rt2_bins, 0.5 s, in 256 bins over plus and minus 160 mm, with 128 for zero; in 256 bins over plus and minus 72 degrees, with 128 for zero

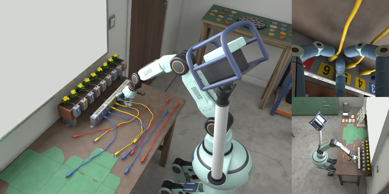R 582 -79 26, 40 1 -92, -6 100 -1, 19, tips 0 -20 132, 15 8 131, -14 8 131. Base. Camera -55 1090 1228, 29 -70 -65, -89 -44 8

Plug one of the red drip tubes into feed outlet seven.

0 94 120 153 128 131 110 206 128 129 128 127 127 128 129 128 128 128 128 128
